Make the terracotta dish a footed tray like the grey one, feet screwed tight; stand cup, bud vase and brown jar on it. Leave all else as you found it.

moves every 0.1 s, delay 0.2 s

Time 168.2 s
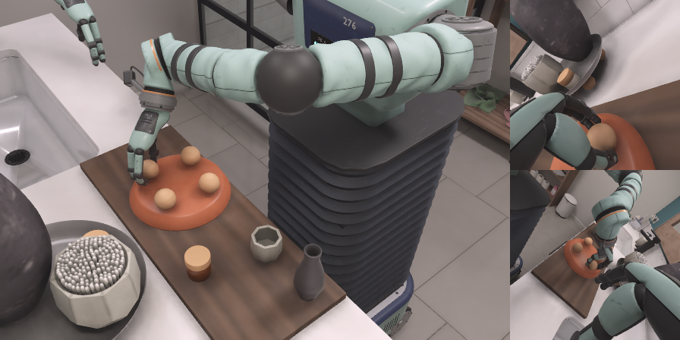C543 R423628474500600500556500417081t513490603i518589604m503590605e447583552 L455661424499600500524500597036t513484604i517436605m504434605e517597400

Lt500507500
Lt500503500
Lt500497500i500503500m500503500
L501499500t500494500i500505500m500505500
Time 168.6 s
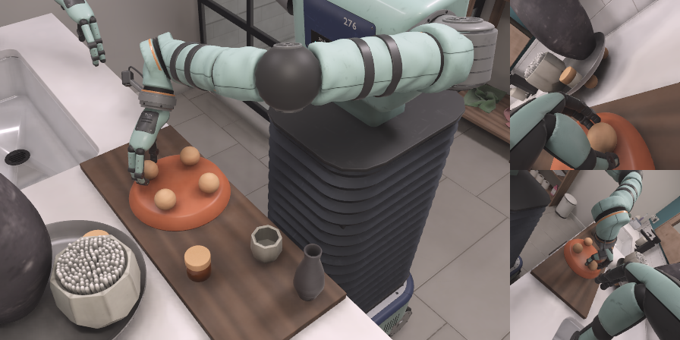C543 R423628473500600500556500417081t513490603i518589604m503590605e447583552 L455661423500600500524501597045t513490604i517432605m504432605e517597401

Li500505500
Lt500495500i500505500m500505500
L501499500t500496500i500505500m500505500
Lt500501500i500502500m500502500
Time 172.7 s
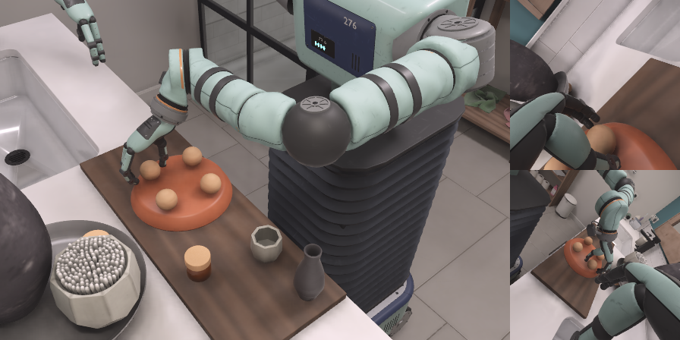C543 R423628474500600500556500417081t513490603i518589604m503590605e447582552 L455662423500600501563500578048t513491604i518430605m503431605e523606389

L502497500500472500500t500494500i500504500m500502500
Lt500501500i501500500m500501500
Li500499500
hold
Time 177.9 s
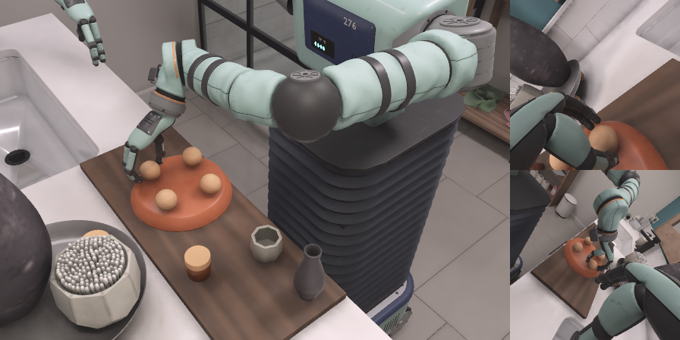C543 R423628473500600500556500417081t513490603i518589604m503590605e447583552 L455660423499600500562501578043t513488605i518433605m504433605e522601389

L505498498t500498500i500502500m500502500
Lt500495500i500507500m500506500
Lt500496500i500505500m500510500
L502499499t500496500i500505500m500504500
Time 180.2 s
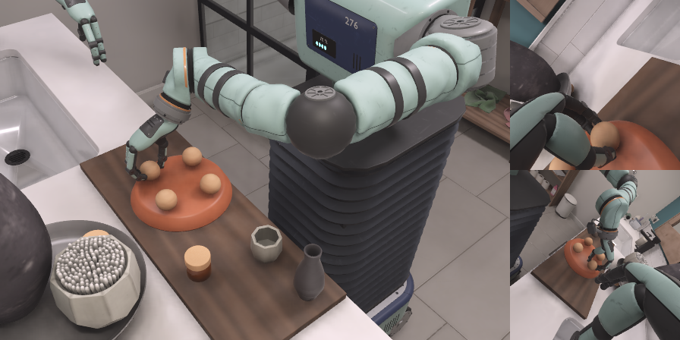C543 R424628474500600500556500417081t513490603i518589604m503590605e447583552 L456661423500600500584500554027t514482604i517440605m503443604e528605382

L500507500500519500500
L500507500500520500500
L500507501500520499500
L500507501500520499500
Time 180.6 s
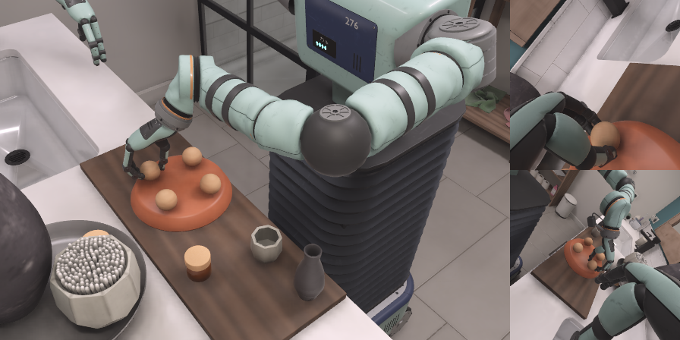C543 R424628474500600500556500417081t513490603i518589604m503590605e447583552 L456661422499600500595501532027t515482604i518440605m503444604e533608377

L500507501500520500500t500469489i499520494
L501507502500520500500
L501507503500520500500t498470490i500519494m500506498
L501507503500520500500
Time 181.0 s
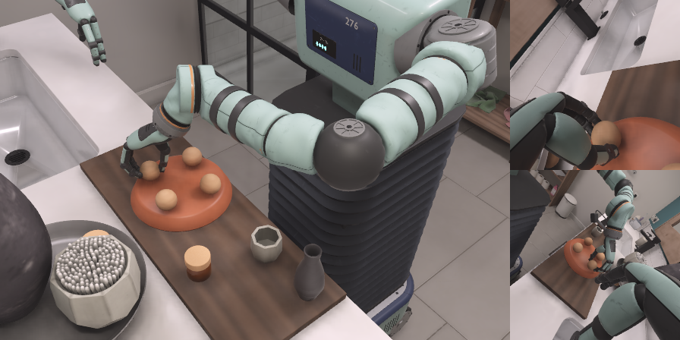C543 R424628473500600500556500417081t513490603i518589604m503590605e447583552 L456661422499600500600501500026t520481604i516440605m503445604e536610374

L501507504500519499500t495472490
L501506504500512499500t493474491i501519495
L501506505t491475492i501518495m501503499
L501506505500503500500
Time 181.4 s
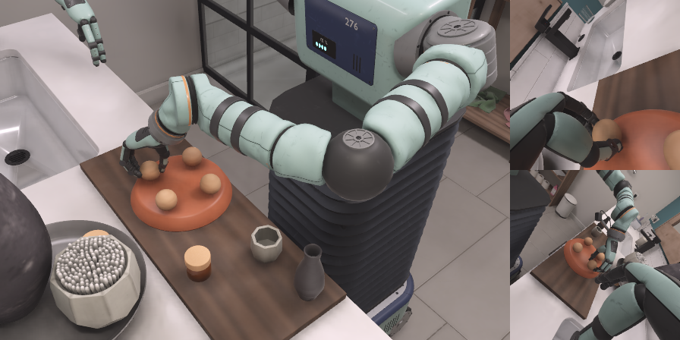C543 R424628473500600500556500417081t513490603i518589604m503590605e447583552 L456661421500600500597500478024t526480603i516440605m503447604e538611373

Lt490476493
Li502517496
Lt493482496i501513497m501502499
L502505505500500500500t497494499i501504499m500501499
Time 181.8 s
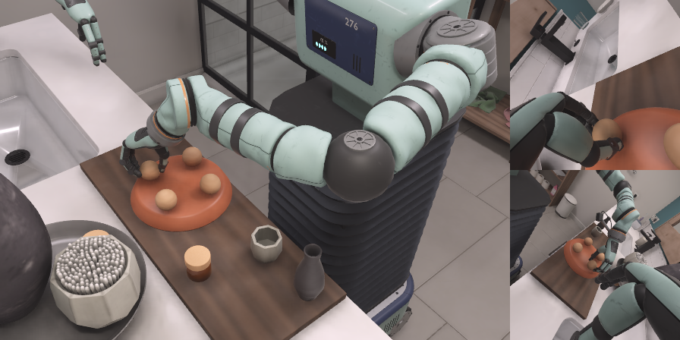C543 R424628473500600500556500417081t513490603i518589604m503590605e447583552 L456661422499600500597501476024t526480603i515440605m503447604e538612373

L502504506500498500500t500501500i500499500m500499500
L502503507500498499500t500501500m500499500
L502500507500498499500t500501500i500499500m500498500
L502497505t500501500i500498500m500498500
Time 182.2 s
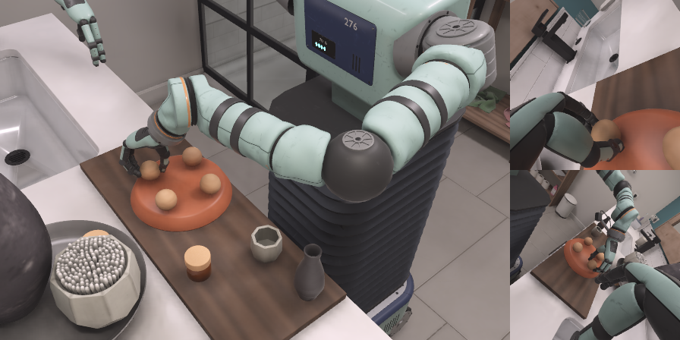C543 R423628473500600500556500417081t513490603i518589604m503590605e447583552 L456661423500600499598500480029t526483604i515438605m502445604e537611373

L502495502t500502499i500496500m500496500
L502496500500500498500t494509500i501491500m500486501
L501498500499501495500t490509501i502492500m501485501
L500499500498502492500t490506501i502496500m501490501
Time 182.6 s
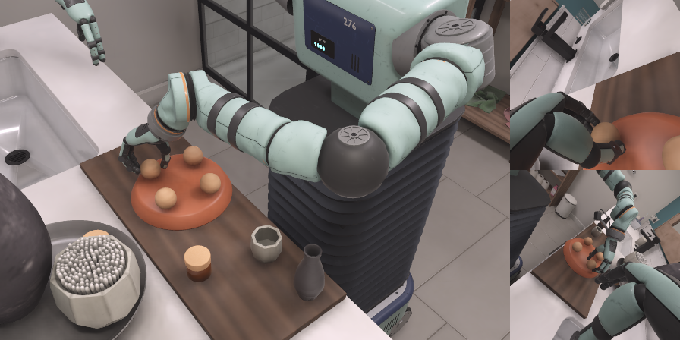C543 R423628474500600500556500417081t513490603i518589604m503590605e448583553 L456660424502600499598497481042t523488604i515431605m502435604e537610374

L499500500498502490500t493502500
L499499501498502489500t496500500i501501500m501500500
L500499501498502490500t497500500
L501499500498502493500
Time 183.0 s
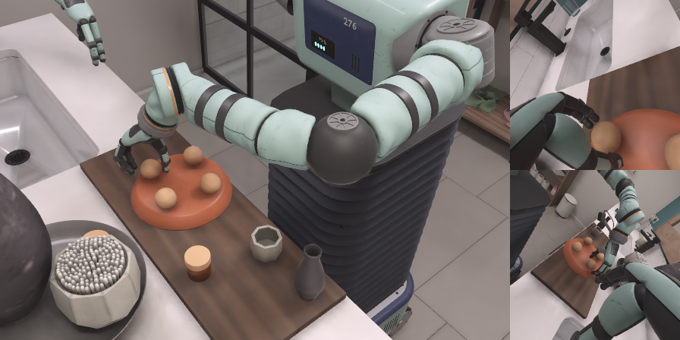C543 R423628474500600500556500417081t513490603i518589604m503590605e448583552 L455661424516599496596484478050t515492604i517429605m503429605e532607378

L501499500498501496500
L501498499499500498500
hold
hold
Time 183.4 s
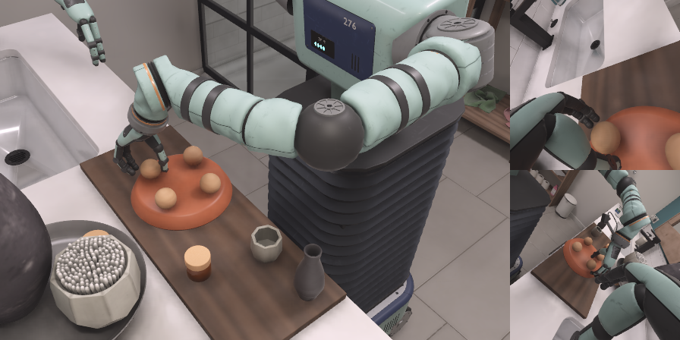C543 R423628474500600500556500417081t513490603i518589604m503590605e448583552 L455661424524597494594476477050t513492604i517430605m504429605e529606381

hold
hold
L502500500
hold
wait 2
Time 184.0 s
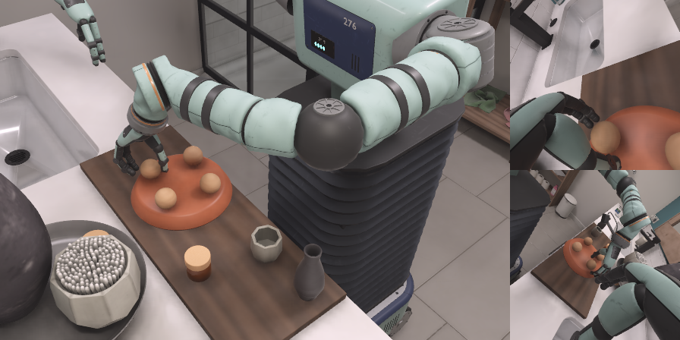C543 R423628474500600500556500417081t513490603i518589604m503590605e448583552 L455661424524597494594476477050t513492604i517430605m504429605e529606381

L502500501500502500500t500498500i500502500
L502501502500504500500t500492500i500506500m500502500
L502500502500505500500t500497500i500502500m500501500
L502500502500504500500t500492499i500505500m500503500
Lt500502500i500498500m500501500
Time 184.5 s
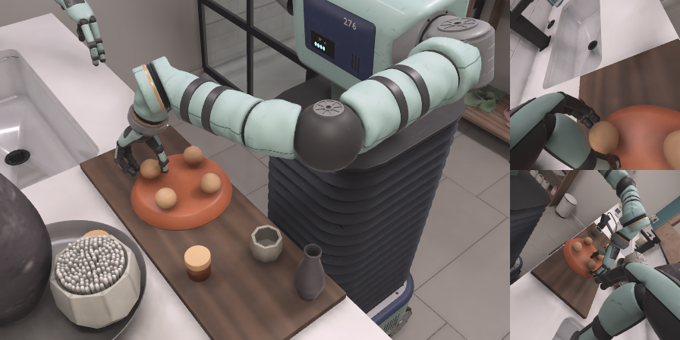C543 R423628474500600500556500417081t513490603i518589604m503590605e447583552 L456662424524597493593475473044t513488604i517433605m504430605e529607381

hold
Lt500499500i500503500m500502500
Lt500491500i500510500m500508500
Lt500489500i500511500m500512500
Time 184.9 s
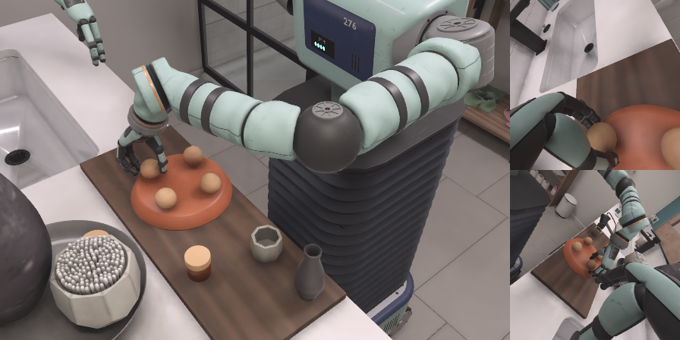C543 R423628474500600500556500417081t513490603i518589604m503590605e447583552 L456662425523597492592475471041t513487604i517435605m504432605e529607381

Lt499500500i500505500m500510500
Lt500502500i500499500m500505500
Lt500492499i500505499m500501499
Lt502477495i500514497m500504498
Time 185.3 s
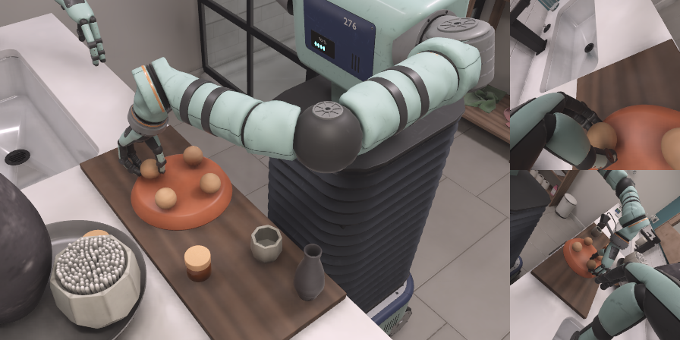C543 R423628474500600500556500417081t513490603i518589604m503590605e447583552 L455662425523597492592475471033t513486605i517439606m503441606e529607381

Lt502472492i500517495m500506497
hold
Lt502473491i499519494m500508497
Lt503470489i499521493m501509497
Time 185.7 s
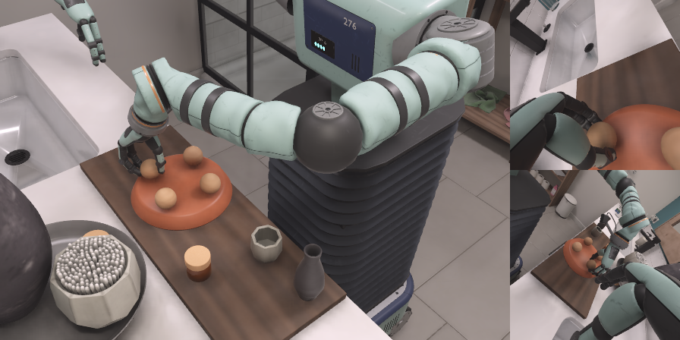C543 R423628474500600500556500417081t513490603i518589604m503590605e448583552 L456662424524597492592475471029t513482605i518440605m503441605e529607381

Lt503467487i499523492m501510497
Lt503466486i499524491m501511496
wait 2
L503494500501501503500t503467487i498523492m500510497
L504488500502501507500t503469488
L503483504504502510500t503470489i499522493
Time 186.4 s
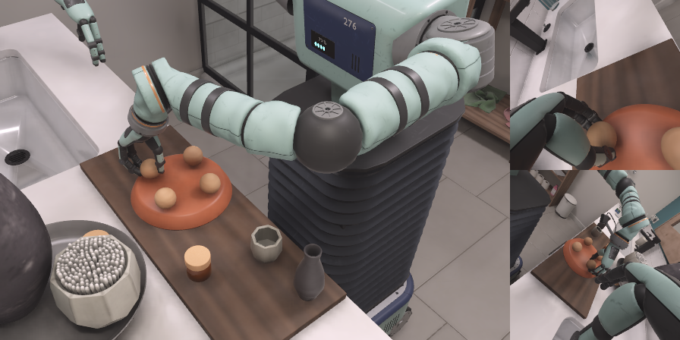C543 R423628474500600500556500417081t513490603i518589604m503590605e447583552 L456661425520598493593478470029t513482604i517440605m503441605e530607380

L501480509505504512500t503471490i500521494m501509497e508499492
L496481515504506512500t503472490
Rt500502501i500498501m500497500 L492483520504507511500t503473491i500520494
R501499501497500498500t500508501i500492501m500492500 L491486522504508509500m500508497
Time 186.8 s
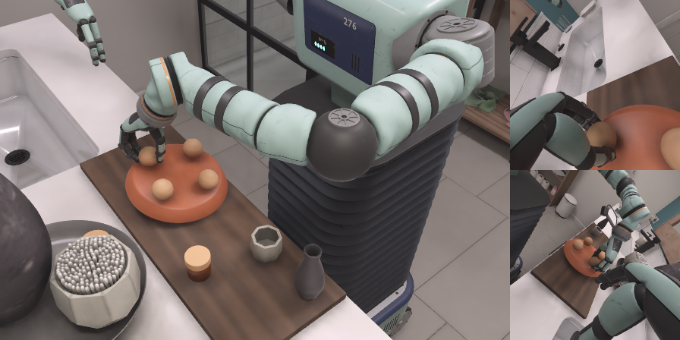C543 R423628473500600500556500417081t513490603i518589604m503590605e448582552 L454653430503600498593497463029t513482604i517440606m504441605e533606377

R501499501494500496500t500511501i500489501m500488500 L490487522504508508500t502474491i500519494
R501499501492500495500t500512500i500488500m500488500 L489488522504508508500t502475492i499518494
R501498500491499494500t500511500i500489500m500488500 L489489522504509507500m500507498
R502499500490499493500t500512500i500489500m500488500 L489489522504509507500t503474492
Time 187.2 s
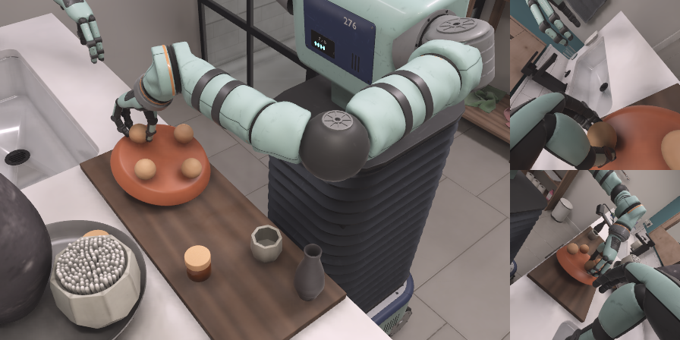C543 R423628474506599491556489418061t513502605i518576605m503576605e448584554 L448649440491599505587510452029t512482604i518440605m503441605e530609380

R502500501488499491500t500503500i500497500m500495500 L489489521505509507500t504473491i499519494m501508498
R501500501487499491500t500511499i500495499m500498499 L488490521505509507500t504472490
R501500501487500491500t500502500i500498500m500498500 L488490521505509507500
R501500501488500491500t500504500i500495500m500495500 L488489521506509507500t503472491
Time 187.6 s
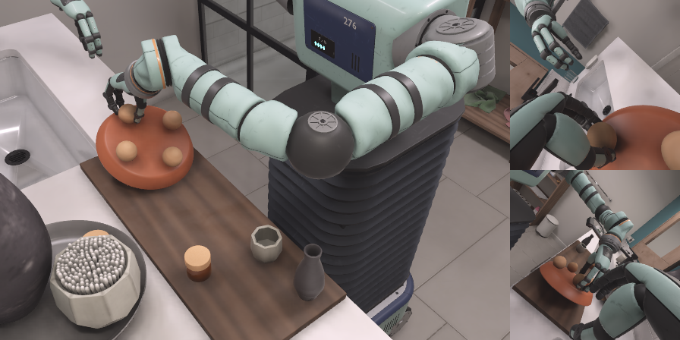C543 R424628473520594473554467423043t513512604i518568605m503569605e448588556 L442645450482597514578522441029t513482604i518440605m504441605e526613385

R501500500488499491500t500502500 L488489520506510507500m500508497
R502500500487499491500t501512498i500492499 L488489518507510508500
R502500500487499492500t500501500i500499500 L489489516508510508500
R502500501488499491500 L493488512509509509500
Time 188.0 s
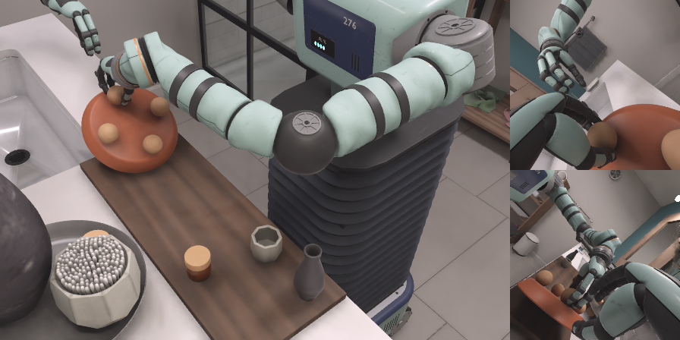C543 R424629473531585458549448430034t513517604i518563605m504564605e447592557 L436641458476594524567535434029t513483604i518440605m504442605e522619392

R502500501488500491500 L497488506510507509500
R502500500487500491500 L503489498510505509500
R502500499487499491500 L508490491511503509500
R502501499488499491500 L512491486512501510500
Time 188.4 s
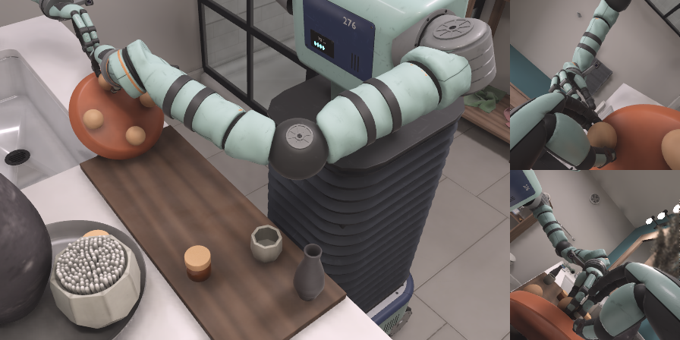C543 R424629473542570443541429443036t513515604i518563605m504564605e446597557 L433637461467585541553552433029t513483604i518441605m503442605e523627395

R502501500488499491500 L514492484512500509500
R502501500487499491500 L512493487509500507500
R502501500487499492500 L509495490506500505500
R502501501488500492500 L506497495503500503500
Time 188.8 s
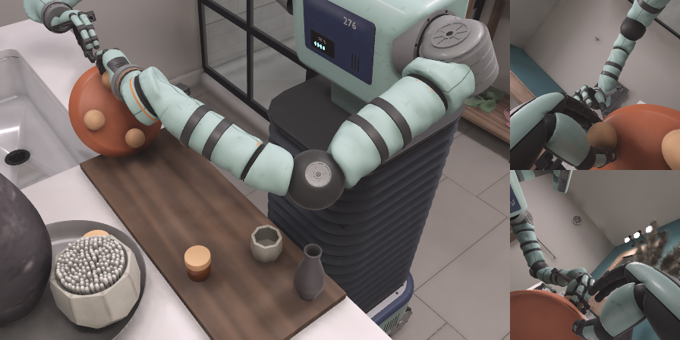C543 R424629472552552432531414458036t513515604i518563605m504564605e444604555 L437634455457572554545569443029t513483605i518441605m503442605e530638391

R503501500489500491500
R502500500490499493500
R502500500492499494500
R503500499493499495500e497509492
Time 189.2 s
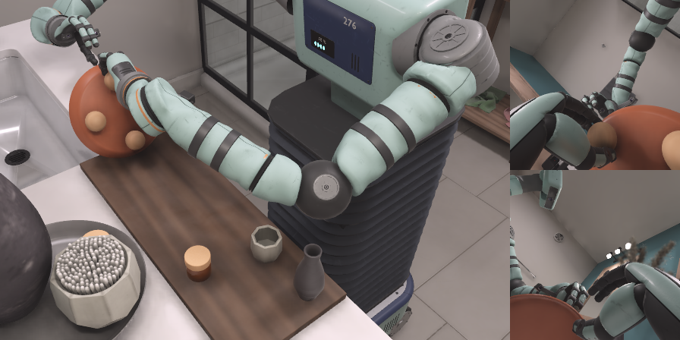C543 R424630472558531425519405476036t513515604i518563605m504564605e444610553 L438634454455570556543572445029t513483605i518441605m503442605e531641391

R503499499494500496500
Lt504471490
R502498500
hold
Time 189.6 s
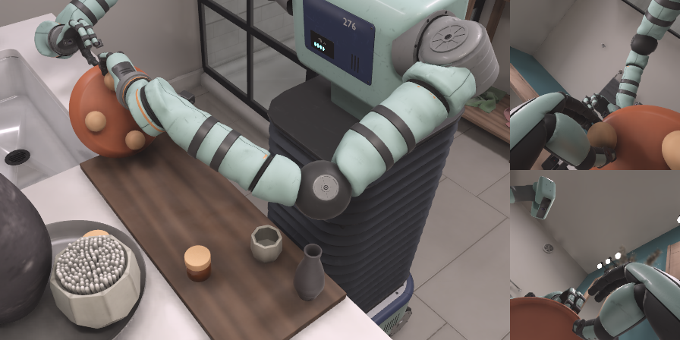C543 R425630472560523423514403482036t513515604i518563605m504564605e443613552 L438634454455570556543572445029t513483605i518441605m503442605e531641391

hold
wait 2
R503498499 L502497500
L503497500
hold
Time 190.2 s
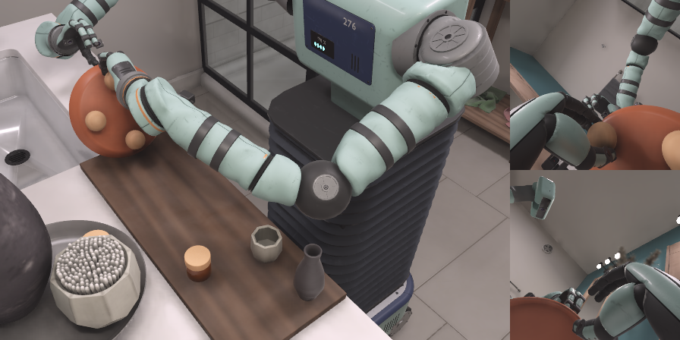C543 R425630472560523423514403482036t513515604i518563605m504564605e443613552 L438633454455570556543572445029t513483605i518441605m503442605e531641391

R502497500 L502497500
hold
R503498499t500502500i500497500m500498500
R505499493500499500500t500504500m500499500
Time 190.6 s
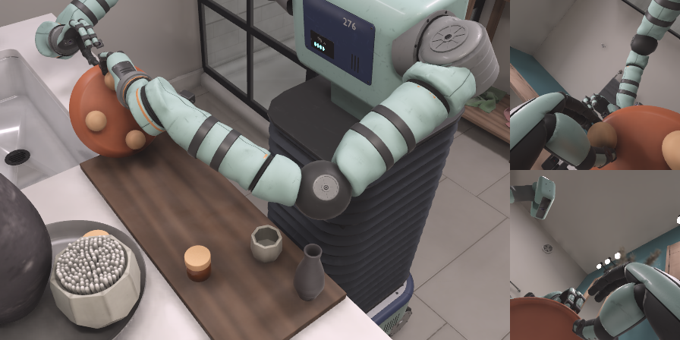C543 R425630472560523423514403482036t513515604i518563605m504564605e443613552 L438633454455570556543572445029t513483605i518441605m503442605e531641391

R508500487t501515497i500490498m500495499
R511501485500499500500t500502500i500498500m500499500
R512501486t501510498i500493499m500495499
R510501488t499494501i500504501m500500501
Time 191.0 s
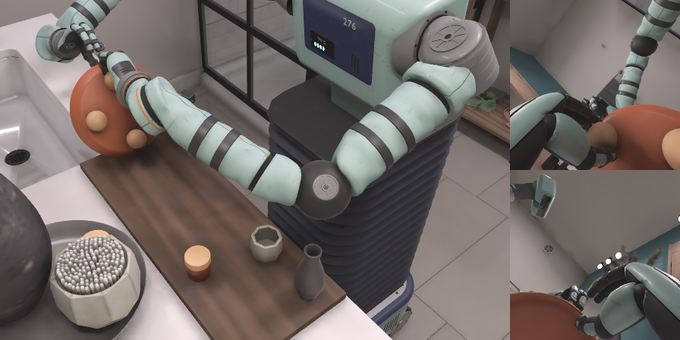C543 R428631467561523424514403482022t513524603i518557604m504560605e442614550 L438633454455570556543572445029t513483605i518441605m503442605e531641391

R509501490
hold
R503498498m500501500
hold
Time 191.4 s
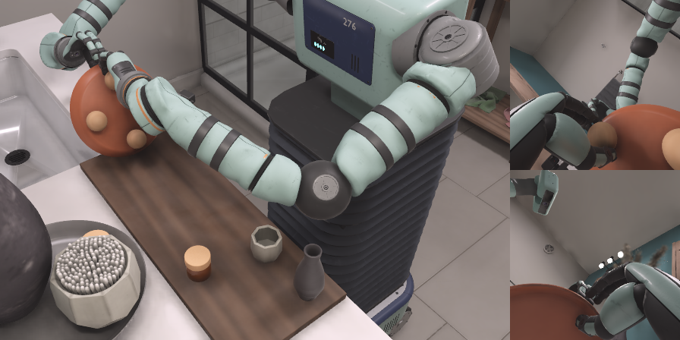C543 R430632463561523424514403482028t512519604i518560605m504560605e442614548 L438633454455570556543572445029t513483605i518441605m503442605e531641391

Rt500505500i500495500m500495500
hold
Ri500495500m500495500
Rt500504500i500494500m500494500
Rt500503500i500495500m500494500
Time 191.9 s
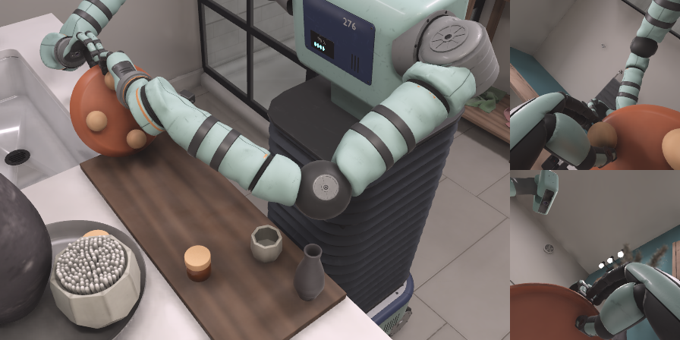C543 R430632463561523424514403482021t512522604i518556605m504556606e442614548 L438633454455570556543572445029t513483605i518441605m503442605e531641391

Rt500503501i500494500m500494500
Rt500503501i500494500m500494500
Rt500504500i500494500m500494500
Rt500506500i500494500m500494500
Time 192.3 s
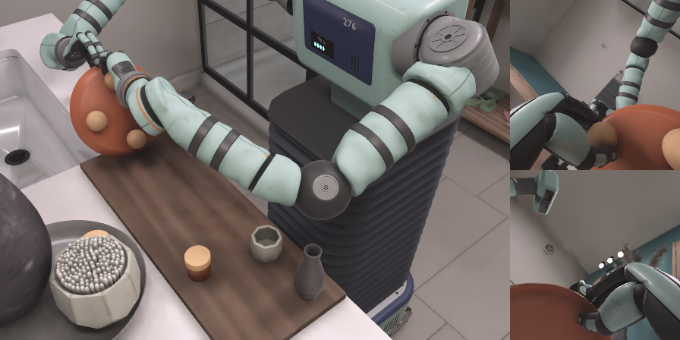C543 R430632463561523424514403482011t513526605i518550606m504550606e442614548 L438633454455570556543572445029t513483605i518441605m503442605e531641391

Rt500507499i500495499m500495499
Ri500496499m500499499
Rt501507498i499494498m500496498
Rt502520492i498486494m500492496
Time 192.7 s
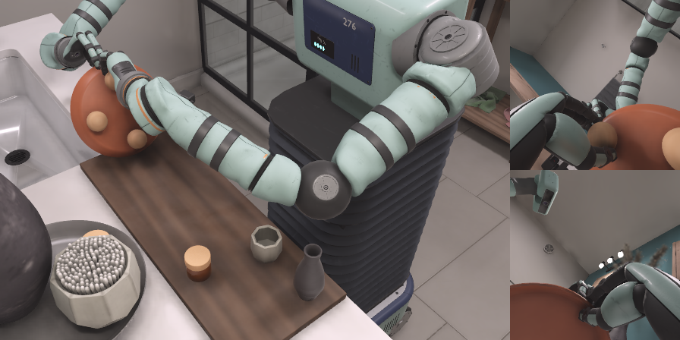C543 R430631463561523424514403482002t513530605i518544606m503545606e442614548 L438633454455570556543572445029t514483605i518441605m503442605e531641391

Rt504530484i498479489m501488494
Rt505533481i499477487m501488493
Ri500477487m501487493
hold
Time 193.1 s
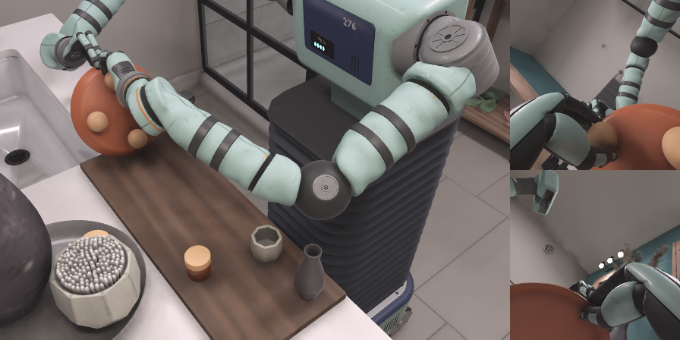C543 R430631463561523424514403482000t513532604i517543605m505544605e442614548 L438633454455570556543572445029t514483605i518441605m503442605e531641391

Ri498478488
Rm501488493
Lt501485497i499510498m500503499
Lt499500500i500501500m500501500
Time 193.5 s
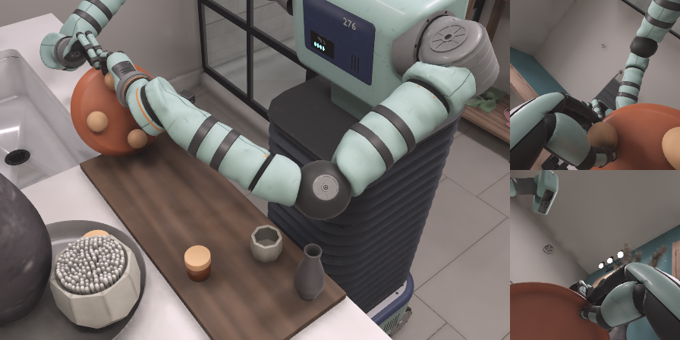C543 R431631463561522424514403482000t513532604i517543605m503543605e442614548 L438633454455570556543572445029t514483605i518441605m503442605e531641391

Lt500501500i500499500m500499500
L502498499500500500500t500501500i500498500m500498500
R502499500 Lt500501500i500498500m500497500
Li500497500m500497500
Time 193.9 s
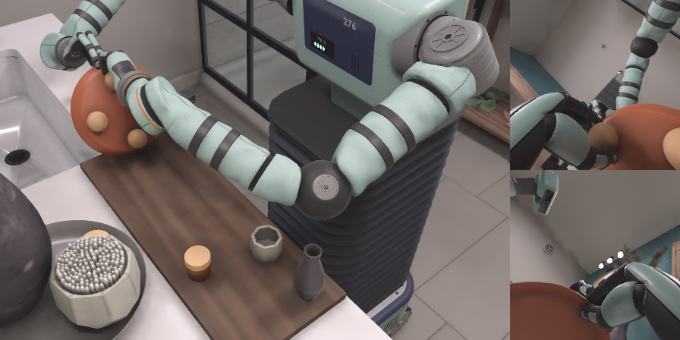C543 R431631463561523424514403482000t513532604i517543605m504543605e442614548 L438633454455570556543572445033t514486605i518439605m503441605e531641391

Lt500507499i500492500m500492500
Lt500508499i500490500m500490500
Lt499506500i500493500
hold
